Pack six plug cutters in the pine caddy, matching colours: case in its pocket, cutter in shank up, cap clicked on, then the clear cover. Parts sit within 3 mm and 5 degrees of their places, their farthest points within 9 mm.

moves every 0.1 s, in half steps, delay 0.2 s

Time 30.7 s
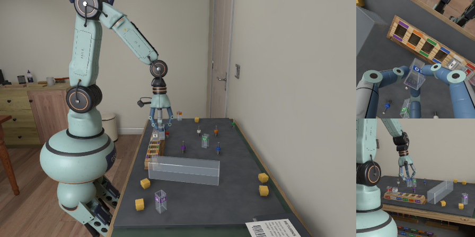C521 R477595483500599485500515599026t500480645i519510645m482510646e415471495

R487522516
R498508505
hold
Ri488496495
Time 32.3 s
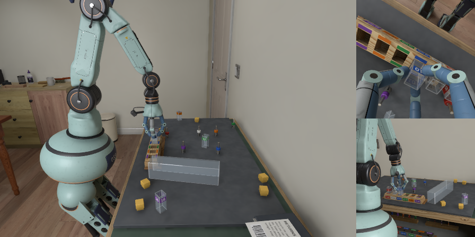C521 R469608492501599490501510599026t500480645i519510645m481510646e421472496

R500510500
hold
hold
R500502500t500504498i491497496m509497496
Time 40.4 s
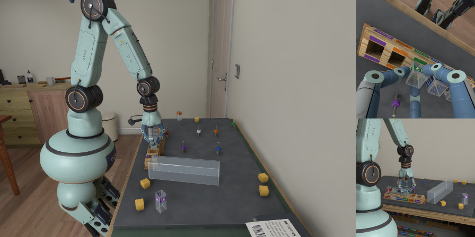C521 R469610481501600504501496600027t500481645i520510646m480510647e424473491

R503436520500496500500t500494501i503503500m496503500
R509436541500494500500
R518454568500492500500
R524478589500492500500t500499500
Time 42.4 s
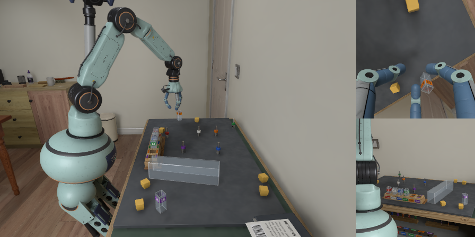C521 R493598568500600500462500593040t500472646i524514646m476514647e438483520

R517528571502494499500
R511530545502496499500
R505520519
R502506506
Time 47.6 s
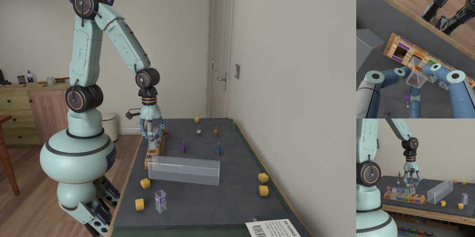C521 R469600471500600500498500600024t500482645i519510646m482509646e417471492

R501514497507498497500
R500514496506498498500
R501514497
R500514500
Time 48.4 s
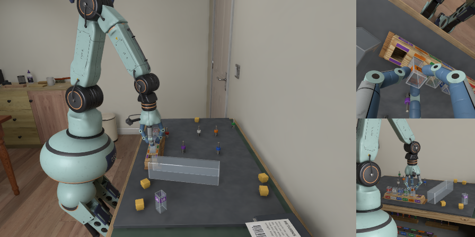C521 R469606470501600504497496600024t500482645i519510646m482509646e422472490

R500520500
R500514500
R500510500
hold
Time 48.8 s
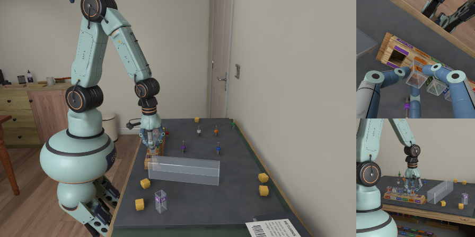C521 R469610470501600505497496600024t500482645i519510646m482509646e426474488

hold
R501502502t500505498i490496495m511496495
R500500500t500502500i496499499m504499499
Rt500499500i501501500m499500500
R499498496t500497500i502501500m497501500
R500480496501506502500t500495500i504502500m496502500
R501458491501510502500t500493500i505503500m495504500
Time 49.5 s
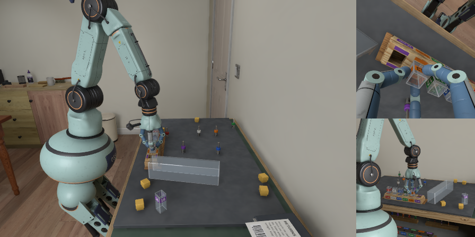C521 R469610470501600504497496600026t500482646i520511646m481510646e426474488

R504448473500516500500t500494501i503503501m497503501
R510450449498524501500t500496501
R516470425499528503500t500498501
R519490409499530503500
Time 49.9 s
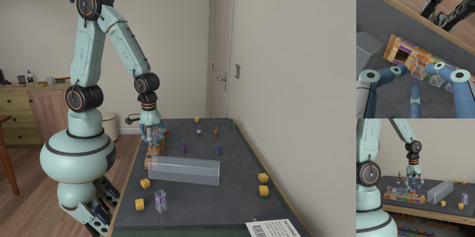C521 R470603467501600505505495600038t500475646i524513646m476513646e421472490

R520500402498532501500t500499500
R520502400498532501500
R520502400496532501500
R520502402496530501500
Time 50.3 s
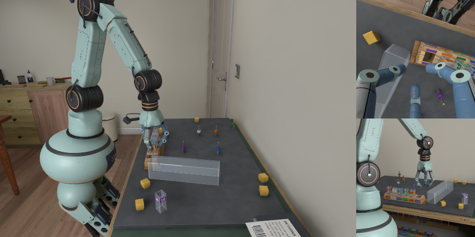C521 R474599449501600504527496596040t500473647i525514647m476514647e425474484

R520504402498530501500
R520506402498532501500
R521506400496532501500
R520506402496530501500
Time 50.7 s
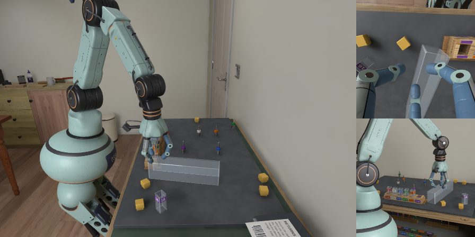C521 R478599427501600503549497587040t500472647i525514647m476514647e432479473

R520510402496532500500
R518516407497530499500
R513520428497524499500
R511522451497518499500
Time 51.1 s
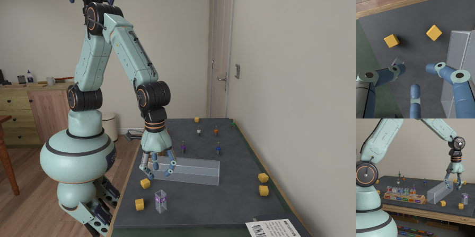C521 R482601405500600501569499573040t500472647i525514647m476514647e438487460

R506514476
hold
hold
hold
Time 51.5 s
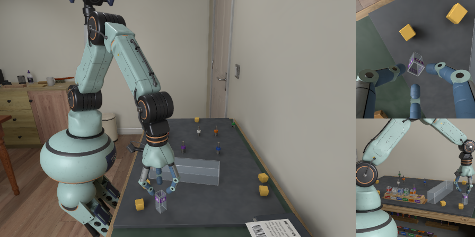C521 R484605394500600501578499563040t500472647i525514647m476514647e441494452

R499510503500502500500
R500522504
R501532504
R501536502t500506500i494496500m505497500
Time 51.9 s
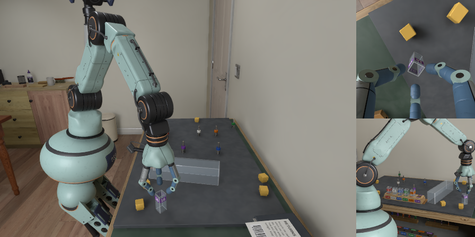C521 R484606394500600500578499563040t500472647i525514647m476514647e441494452

R500528500t500511500i490494500
R500514500t500505500i495497500m505497500
Rt500505500i495497499m505497499
Rt500502499i495497498m506497498
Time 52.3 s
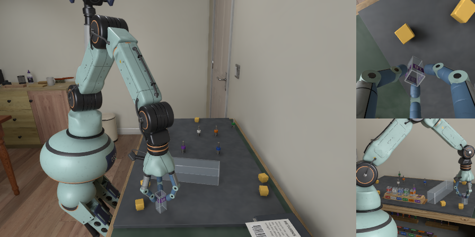C521 R484613395500600500578499562031t500478647i520512647m479512647e443496450

Rt500507497i489495495m510495495
Rt500507496i488494494m511495494
Rm511495495
R500496500500498500500i489495495
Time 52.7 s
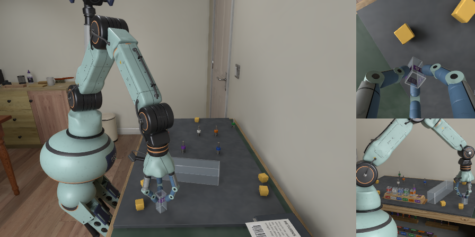C521 R484613395500600500578499562026t500480647i519510647m481510647e443497450

R500474504500492500500t500506498
R496448512498486501500
R489432538498476501500
R485426566500468500500
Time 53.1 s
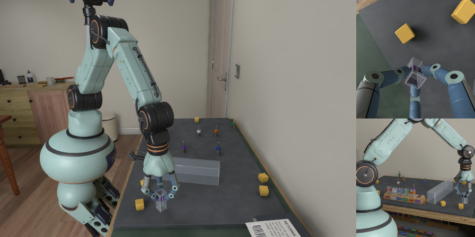C521 R484611395500600500576499564025t500481646i518510647m481510646e443495451

R480440587501466502500
R478456599501466502500t500507497i487495494m512495495
R476470604503464501500t500508496i486494493m513494494
R475478608503464501500t500509496i485493493m514494494
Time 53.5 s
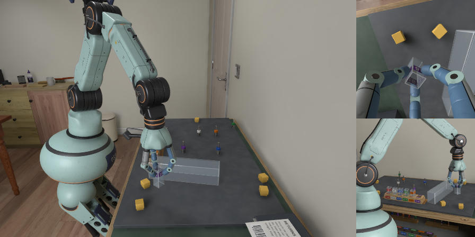C521 R481596408500600499561500579025t500481646i518510647m481510646e436484463

R476484610501464502500
R474490611501464502500
R473494609503466501500m515494493
R475500608502466499500
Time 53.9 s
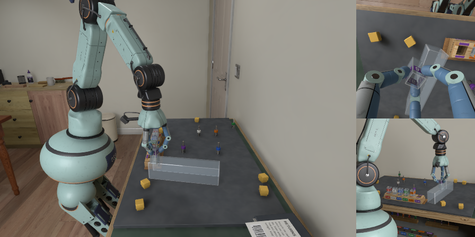C521 R476591431500600499537501593025t500481646i518510647m481510646e426475479

R479514596502468499500
R484530581503470501500
R491544549503476501500
R495550521503482501500
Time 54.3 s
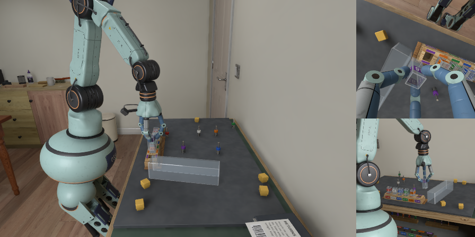C521 R471591454500600499513501599025t500481646i518510647m481510646e416471490

R498534507t500507497i486495494m512495495
Rt500505498i488496495m510496496
R500500500499500498500
Rm511496496
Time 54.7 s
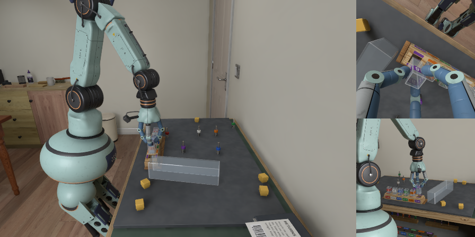C521 R469600461499600501499499600025t500481646i518510647m481510646e420472489

Ri489496495
R499502498
R499508498503498501500
R499512496504496500500
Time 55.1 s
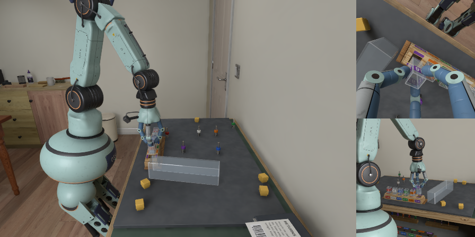C521 R469600461500600500499500600025t500481646i518510647m480510647e420472490

R499514496504498500500
R499516498
R500514500
R501514502
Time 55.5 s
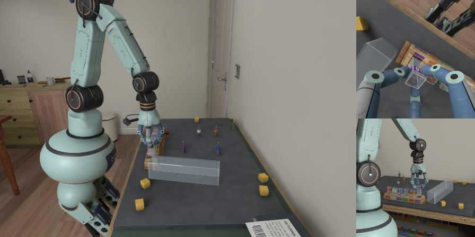C521 R469603460500600503497497600025t500481646i518510647m480510647e423473487

R500516500
R500520500
R500522500
R500520500
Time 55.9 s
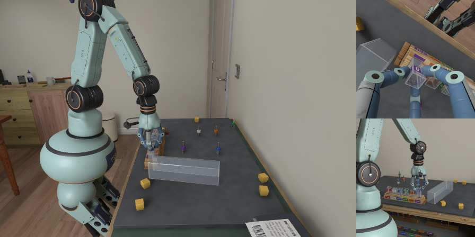C521 R469606460500600503498497600025t500481646i518510647m480510647e426474486

R500516500
R500508500
R500504500
Ri488496495m512497495
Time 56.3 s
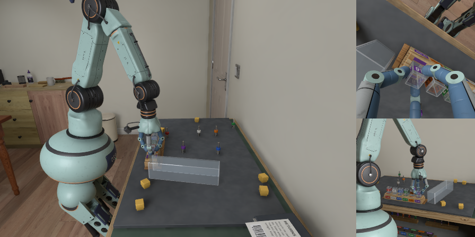C521 R469610460500600503498497600025t500481646i518510647m480510647e428475485

hold
Rt500507497i486495494m514496494
Rt500506498i489496496m511496496
R500500500t500502500i496499499m504499499
R500498500t500499500i501501500m499501500
R499500498t500497500i503502500m497502500
R500496496t500495500i504502500m496502500
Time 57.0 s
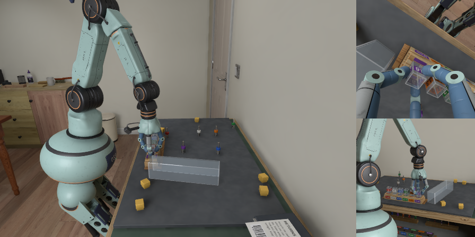C521 R469610460500600503498497600026t500481646i518510647m480511647e428475485

R501476497t500493500i506503499m495503499
R504454500t500504501i495497500m504498500
R522442507t500504500i495497500m504498500
R544442513t500505500i496498500m509496500
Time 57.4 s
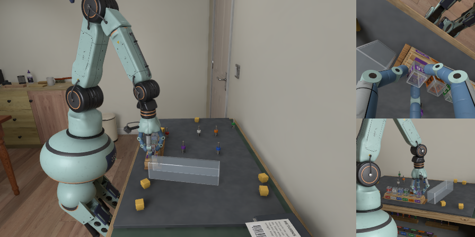C521 R469608460500600503498497600035t500476646i522513647m476513646e427475485

R570464520t500503500i496498500m504498500
R589486526500500500500m504498500
R598498527t500503499i495497498m503498498
R601502528t500501500i499499500m500499500
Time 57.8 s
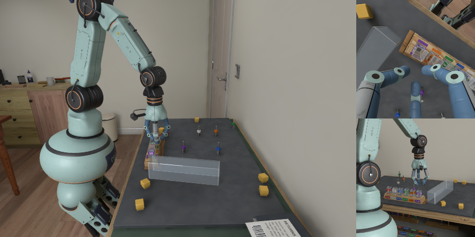C521 R478597462500600502498498600024t500481647i518510647m483510646e423473489

R599504528499502498500m501500500
R599504528m500500501
R599506528499500498500
R596508527499500498500
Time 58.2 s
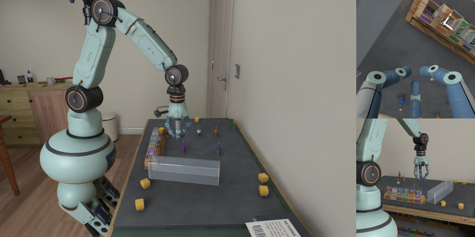C521 R503597469499600501498498600019t500483647i515509647m484509646e440481487

R596508527
R596512527499500498500
R596518527
R588524524
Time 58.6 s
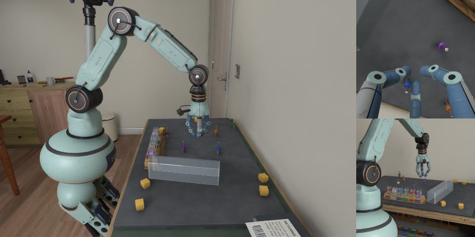C521 R521599474499600501499499600019t500483647i516509647m485509647e451487487

R567530519499502498500
R543532511
R519520505
hold
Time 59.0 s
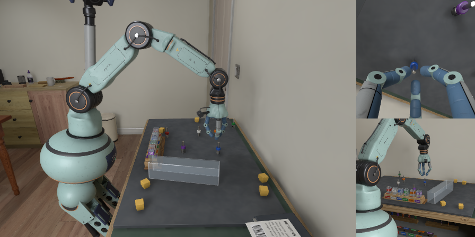C521 R540604479499600500499500600019t500483647i516509647m485509647e464500488

hold
hold
hold
R500512500
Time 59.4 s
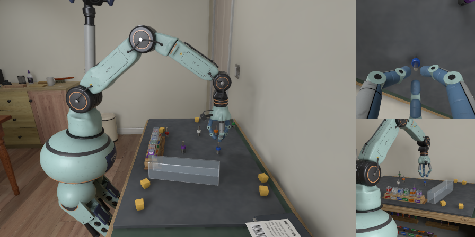C521 R542606480500600500499500600019t500483647i516509647m485509647e466502489

R497522499
R498524501
R500520500t500505500i495497500m504498500
R500516500
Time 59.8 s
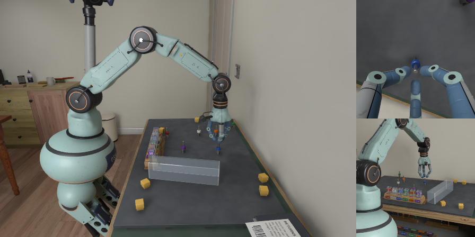C521 R542609480500600500499500600019t500483647i516509647m485509647e467503488

R500510500t500505500i495497500m504498500
Rt500505500i494497499m504497500
R500502500t500505500i494497500m504497500
Rt500505500i495497500m505497500
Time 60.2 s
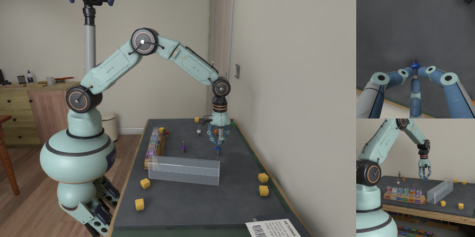C521 R542612480500600500499500600010t500488647i511506647m488507647e468504488

R500496500t500503498i496498497m504498497
R496474500t500506496i491495493m509495494
R487450501t500510493i486492489m514492490
R460432507i486492491
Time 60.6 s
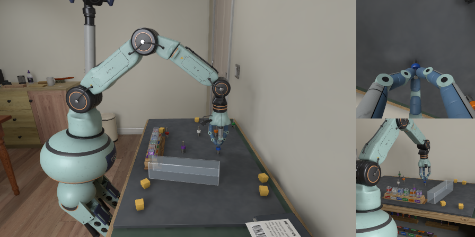C521 R542612480500600500499500600005t500491648i509505648m490506648e468504488

R432428511i487493492
R411438515
R399454515
R393468518
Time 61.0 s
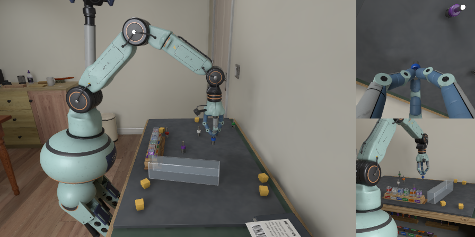C521 R534599481501600500499500600003t500491646i508504646m491505646e458493490

R389476517
R391484516
R391488518
R389492519
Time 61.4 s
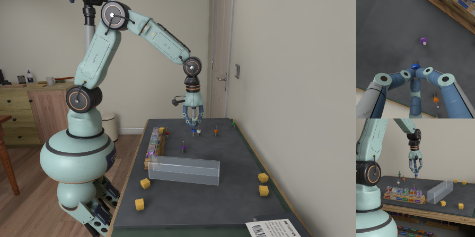C521 R511591485501600500499500600003t500491646i508504646m491505646e439479492

R387494518
R389498517
R393502518
R421510513
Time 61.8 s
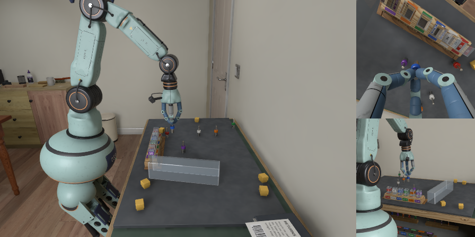C521 R484589489501600500499500600003t500491646i508504646m491505646e414470495

R452516508
R478512504
hold
R500500500501498502500
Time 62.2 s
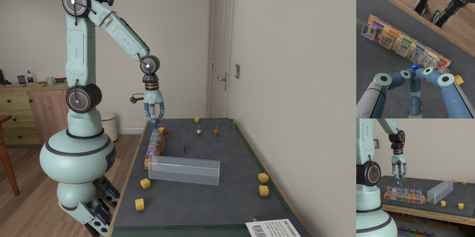C521 R469591492501600500499500600003t500491646i508504646m491505646e405469496

hold
hold
R501504497i486494492
R499508498499500498500
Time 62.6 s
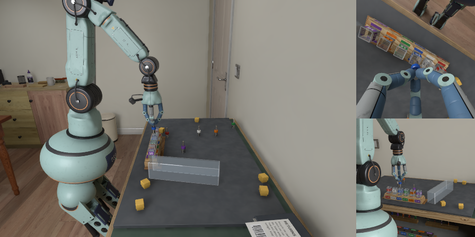C521 R469591492500600500498500600003t500491646i508504646m491505646e406469496

R499514498
R498518501499500498500
R500522500
R500526500
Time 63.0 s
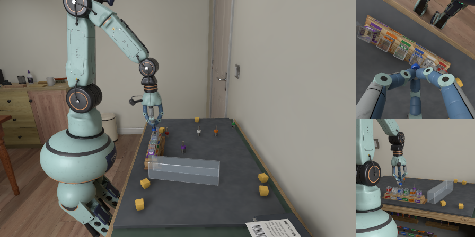C521 R469593491501600500498500600003t500491646i508504646m491505646e407469496

R500528500
R500526500
R500524500
R500524500
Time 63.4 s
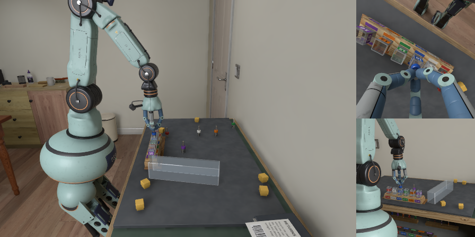C521 R469599491501600500499500600003t500491646i508504646m491505646e412470496

R500522500
R500516500
R500508500
hold
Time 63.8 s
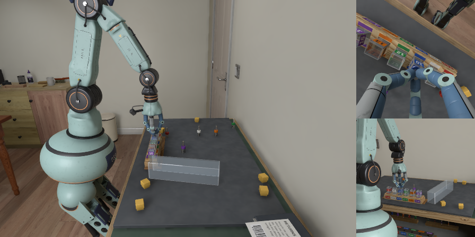C521 R469604491501600500499500600003t500491646i508504646m491505646e417471495

hold
hold
R500498500t500504498i493497496m507496496
Rt500501500i499500500m501500500
R500498500t500498500i502501500m498501500
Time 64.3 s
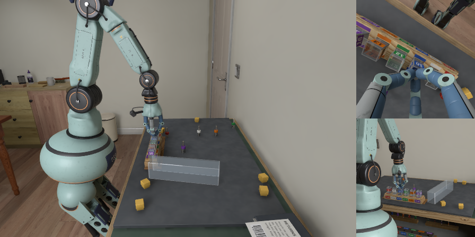C521 R469605491501600500499500600003t500491646i508504646m491505646e418471495

R500496500t500497500i503502500m497502500
R503486503
R511474506i502501500m499500500
R534474521t500498500i502501500
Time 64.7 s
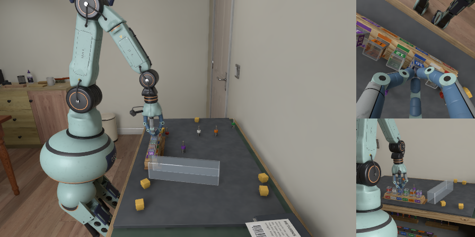C521 R469604491501600500499500600009t500489646i510506646m488507646e417471495

R555482537
R573490549i501501500
R580494553t500496500i503502500m498502500
R583496554
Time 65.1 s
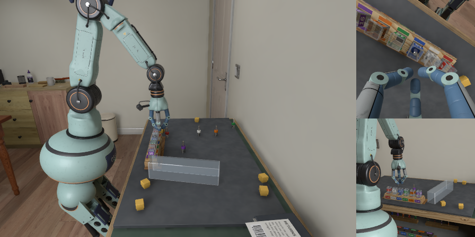C521 R477599497501600499499501600012t500487646i512507646m487507647e418471496

R583498554m498502500
R583500554503500501500
R583502554
R584504556
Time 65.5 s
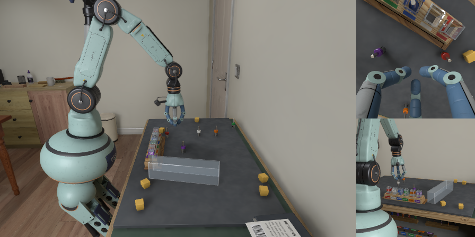C521 R496599509500600499498501600018t500483646i515508646m486509647e431476499

R581508555
R580516553
R576522548
R557528536
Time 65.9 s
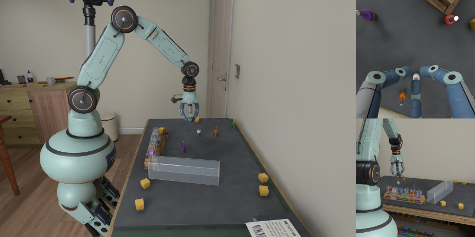C521 R514600521500600500498500600019t500483646i515508646m485509647e445483504

R532532522
R512520508
hold
hold
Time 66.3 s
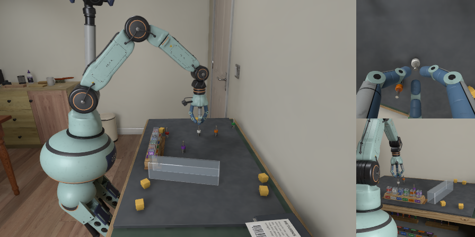C521 R524606527500600500498500600019t500483646i515508646m485509647e456492508

R499500498500500500500
hold
R500506500
R500516500
R499522498
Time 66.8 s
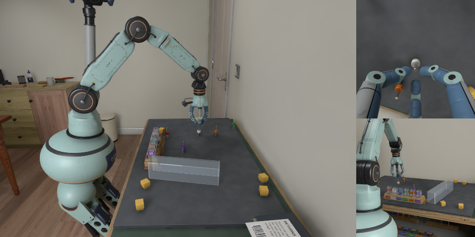C521 R524606527500600500498500600019t500483646i515508646m485509647e456493509

R499522498
R500520500t500504500i496498500m504497500
R500514500
R500506500t500504500i496498500m504497500
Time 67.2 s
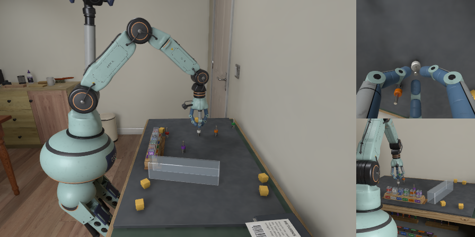C521 R524610527500600500498500600019t500483646i515508646m485509647e458494509

R500502500t500504501i496498500m505497500
Rt500504501i496498500m505498500
Rt500505500i496497500m505498500
R497486499t500502499i498499499m502499499
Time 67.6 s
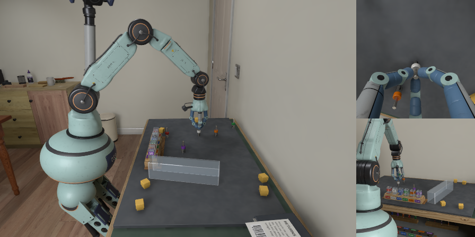C521 R524612527500600500498500600009t500488646i511506647m490506647e459495509

R495460498t500505497i493496496m507496496
R479436491t500509495i488493492m512493492
R453424479t500511494i486492491m514491490
R429430467
